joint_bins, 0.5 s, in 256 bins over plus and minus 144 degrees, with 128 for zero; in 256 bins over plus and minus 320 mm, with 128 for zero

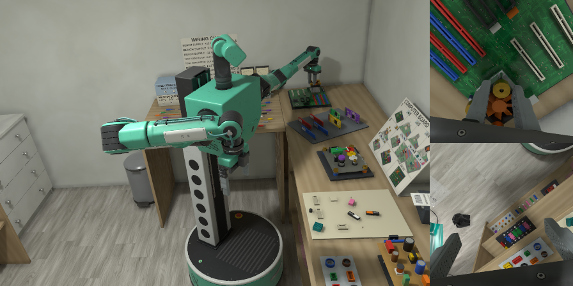R joints 14 115 4 119 121 -94 28, 382 -453 359, 0 0 -100, 0 100 0, 110. L joints -35 67 82 41 43 -102 -4, 75 984 102, -1 0 -100, -94 33 1, 29. Torso joints 601. Base. Camera 932 -1242 1085, -53 68 -51, 82 56 -11

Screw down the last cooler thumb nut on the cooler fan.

128 128 128 128 128 128 128 255 122 128 127 128 134 130 91 38 128 128 128 128
